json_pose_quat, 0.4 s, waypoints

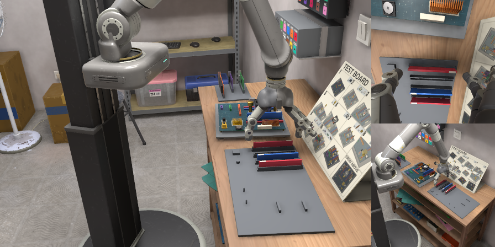R 558 61 72, 0 0 -100, 94 34 0, 143, tips 0 -85 176, 30 125 157, 0 82 178, -30 123 159. Base. Camera 713 -1104 717, -33 83 -46, 94 34 -7
{"arm": {"position": [0.558, 0.061, 0.072], "rotation": [0.001, 0.575, 0.818, 0.001], "gripper": 0.143, "thumb": [0.000, -0.085, 0.176], "index": [0.030, 0.125, 0.157], "middle": [0.000, 0.082, 0.178], "ring": [-0.030, 0.123, 0.159]}, "base": [0.000, 0.000, 0.000]}

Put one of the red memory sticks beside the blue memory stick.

{"arm": {"position": [0.558, 0.061, 0.049], "gripper": 0.144, "index": [0.030, 0.125, 0.156], "middle": [0.000, 0.083, 0.178], "ring": [-0.030, 0.126, 0.156]}}
